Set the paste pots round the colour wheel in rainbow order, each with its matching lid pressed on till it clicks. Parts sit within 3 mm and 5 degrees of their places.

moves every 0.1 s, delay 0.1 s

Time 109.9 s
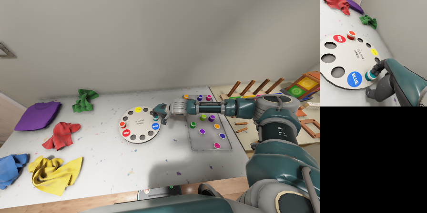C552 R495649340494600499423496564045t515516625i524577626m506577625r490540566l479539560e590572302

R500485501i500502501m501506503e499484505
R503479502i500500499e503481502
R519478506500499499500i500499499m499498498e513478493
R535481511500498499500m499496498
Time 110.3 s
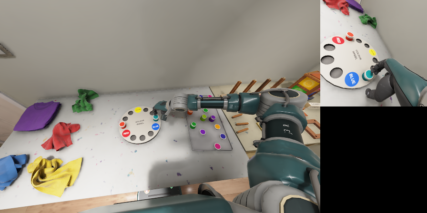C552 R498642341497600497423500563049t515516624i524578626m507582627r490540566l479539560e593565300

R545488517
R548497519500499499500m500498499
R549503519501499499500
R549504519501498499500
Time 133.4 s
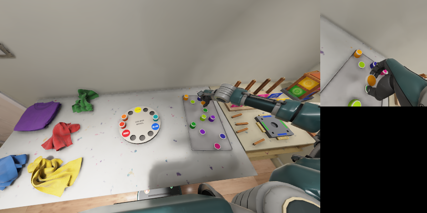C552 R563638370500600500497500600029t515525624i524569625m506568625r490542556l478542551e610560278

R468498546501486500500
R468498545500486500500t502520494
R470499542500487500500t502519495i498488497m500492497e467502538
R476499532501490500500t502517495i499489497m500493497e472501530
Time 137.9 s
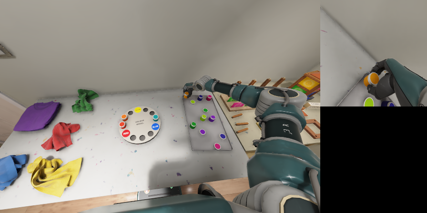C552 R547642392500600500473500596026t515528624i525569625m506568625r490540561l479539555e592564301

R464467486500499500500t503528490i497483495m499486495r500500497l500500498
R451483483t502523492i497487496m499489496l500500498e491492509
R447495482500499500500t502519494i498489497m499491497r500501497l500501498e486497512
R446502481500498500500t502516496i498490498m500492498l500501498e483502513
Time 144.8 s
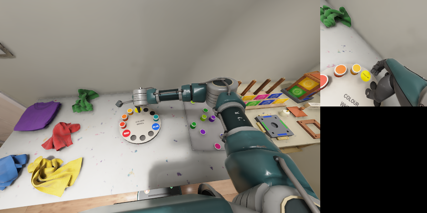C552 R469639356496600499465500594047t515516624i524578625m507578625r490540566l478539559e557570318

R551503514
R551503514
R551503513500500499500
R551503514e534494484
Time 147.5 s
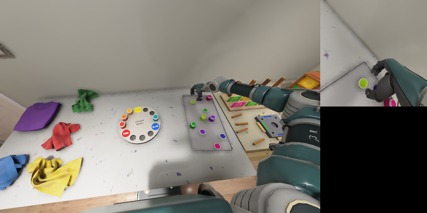C552 R560644383500600500465500594047t515516624i524578625m507578625r490540566l478539559e601561292

R498510498
R498521499
R498528499
R498527499e490510509
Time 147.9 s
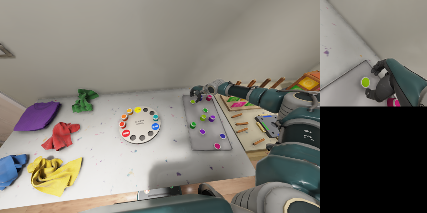C552 R560652383500600500465500594047t515516624i524578625m507578625r490540566l478539559e599564294

R499521499e492507506
R498512499e495506503
R499505498
R499501498
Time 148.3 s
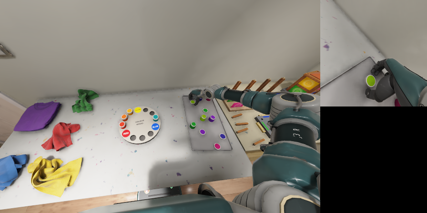C552 R560659383500600500465500594047t515516624i524578625m507578625r490540566l478539559e597567296

hold
hold
R498501499t500502500i500497500m500497500
R498502499t500508500i500492500m500492500
Rt500503500i500499500m500499500
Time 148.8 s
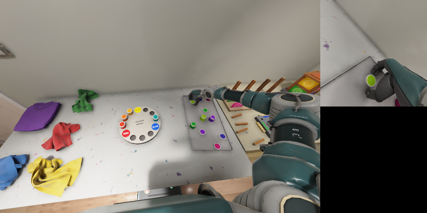C552 R560660383500600500465500594042t515517624i524575625m507575625r490540566l478539559e596567296

Rt501516497i499494499m499494498r500500498l501500499
Rt502529492i498487497m499488496r500500497l501500497
Rt503536487i498481495m499482494r500500497
Ri498482495r500500497
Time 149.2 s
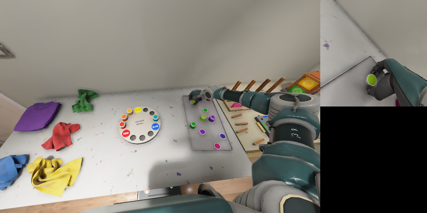C552 R560660383500600500465500594029t516527623i523572625m506570624r490540564l479539557e596567296

R499497498t503532488i498480495m500484495r500500497l500500498
R499490498l500500498
R499480498r500500497l501501498
R499464497t502529489i498483495m500487495l501501498
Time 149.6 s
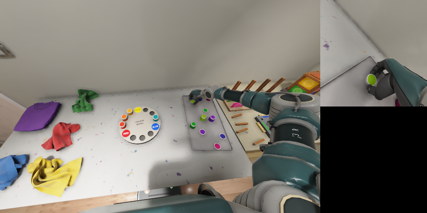C552 R560657383500600500465500594028t516527624i524571625m506569624r490540561l479540555e597565295

R500452493t502525491i498486496m500489496r500501497l500501498
R504456478t502522493i498488497m500491497l500500498
R509469461t502520494m500492497r500501498l500500498
R513484449t501518495i498489498m500492498r500501498l500501498e528490459
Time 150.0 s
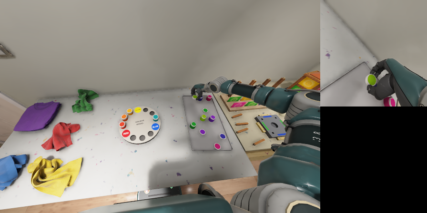C552 R561640377500600501465500594028t516526624i524571625m506569624r490541558l479541552e607558284

R514494445t501517495m500493498e526493455
R513500445i499490498r499501499e523497453
R513501448r499502499e519499454
R510500459
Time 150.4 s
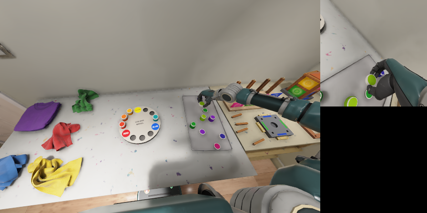C552 R568637353500600501465499594029t515526624i524571626m505569625r490542556l478542551e616556265

R506500473t502520494i498488497m501491497
R502501486t502521494
hold
hold
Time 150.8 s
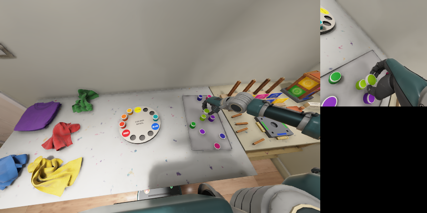C552 R570638346500600501465500594029t516526624i524571625m506569625r490543556l478542551e618556258

hold
R499508499
R499518499
R499525499
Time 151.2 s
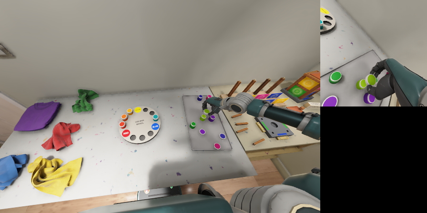C552 R570640346500600500465500594029t515526624i524571625m506569625r490543556l478542551e618556260

R499524499
R499519499
R499513499
R499509499
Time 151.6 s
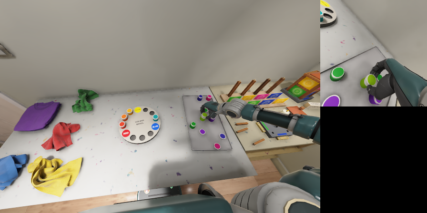C552 R570650346500600500465500594029t515526624i524571625m506569625r490543556l478542551e617558263

R499507498
R499504499
hold
hold
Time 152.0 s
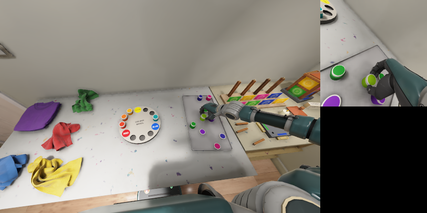C552 R570652346500600500465500594029t515526624i524571625m506569625r490543556l478542551e617559264

Rt502516496i499491498m500493498
R499499499t501505499i500497499m500498499
R499500499t500499500i500501500m500501500
R499503499t500499500i500501500
R498506499t500499500i500502500m500502500
R498508499t500498500i500503500m500503500
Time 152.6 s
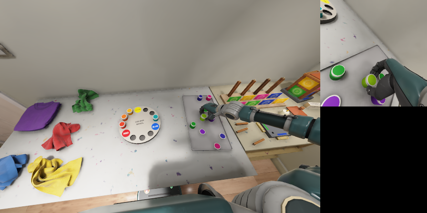C552 R570653346500600500465500594033t516524624i524572625m506571625r490543556l478542551e616559265

R498507499t500494500i500505500m500506500r500499501l500499501
Ri499503500r500499502
Rm500502500r500498506l500499504
Rr500499504l501499503
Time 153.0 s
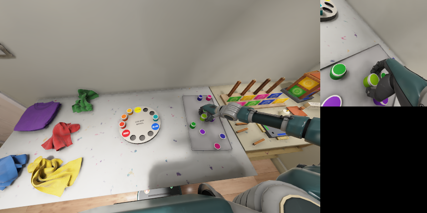C552 R570655346500600500465500594043t516518624i524576625m507576625r490542558l478541552e616560266

Rt499503501i500497500m500498501r500498508l501498507
R499500499t499505501i500492500m500493501
R500501499i500495500m500491500
Rt500505500i500495500m500495500
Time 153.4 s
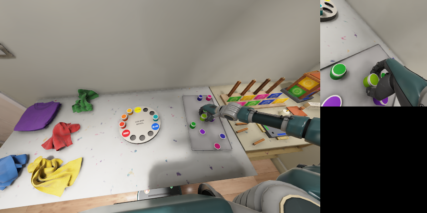C552 R570655346500600500465500594032t515522625i523570625m507569625r490540566l479539559e616560266

Rt500502500i500499500m500499500
Rt501514497i500493499m500495498r500501498l500501499
R499498499t502525492i499488497m499489496r500500497l501501498
R499491499t503529490i498486496m499486495l501501497
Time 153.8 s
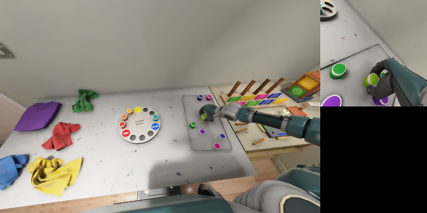C552 R570655346500600500465500594028t515526624i524569625m506569625r490540564l479539558e616560266

R498481499t503525491m499487495r500500497
R498467498t503525492i498485496m500486495r500500497l500500498
R496456499t502523492m500487495r500500497l500500498
R482457501t502523493i499486496m500488496r500500497l500500498
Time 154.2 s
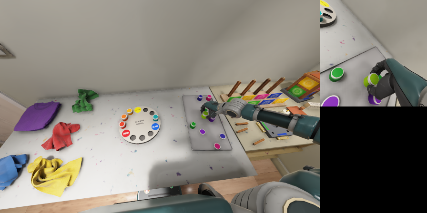C552 R570642346500600500465500594027t515526624i524569625m506568625r490540561l479540555e618557260

R467467504t502521494i499488497r500501497l500501498
R455482508t502520494i499489497m500490496r500501497l500501498e492497527
R449494509t502519495m500490497l500501498e487498536
R447500509t502517495i498491497m499491497r500501498l500501498
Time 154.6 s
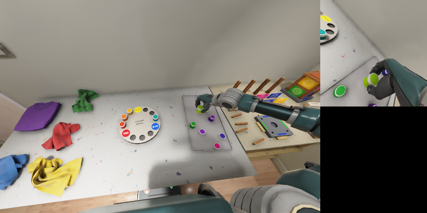C552 R553633349500600500465500594028t515525624i524568625m507568625r490541558l478541552e615556269

R447502507t502517496i498491498
R447502507t502516496m499492497r500501499
R447502508t502518495i499490498m500491497r500501499
R447502508t502519495r500502499e471506539
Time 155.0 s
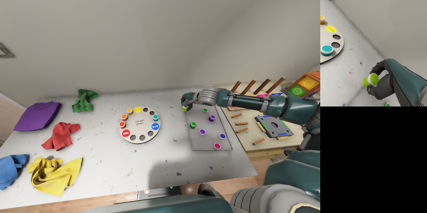C552 R531635353500600500465500594028t515525624i524568625m506567625r490542556l478542551e605558286

R447502508e468505538
R447502508t502518495e465507536
R448503508e463510533
R448502508e461507531
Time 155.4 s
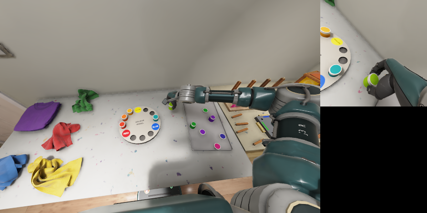C552 R506637357500600500465500594028t515525624i524568625m506568625r490543556l478542551e591562302

R448502508
R447502508
R448502508
R448501508e454507520
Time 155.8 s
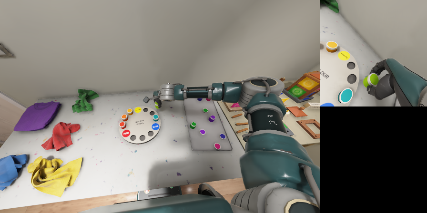C552 R487637361500600500465500594028t515525624i524568625m506568625r490543556l478542551e573565313

R451502508e455504517
R462502505e465504511
R475501503e477503506
R488499501
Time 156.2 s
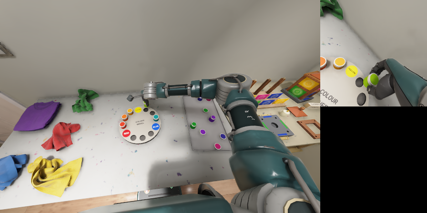C552 R471638363500600500465500594028t515525624i524568625m506568625r490543556l478542551e558566318

hold
hold
Rt502517496m500492498
hold
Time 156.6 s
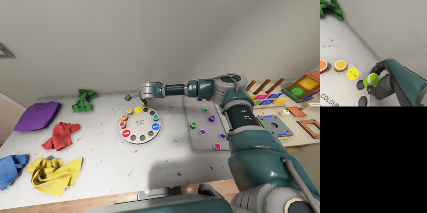C552 R470638364500600500465500594028t515525624i524568625m506568625r490543556l478542551e557566319

hold
R500500499i498491498m500492497
Rt503516496m500493497
Rt503515496i498492498
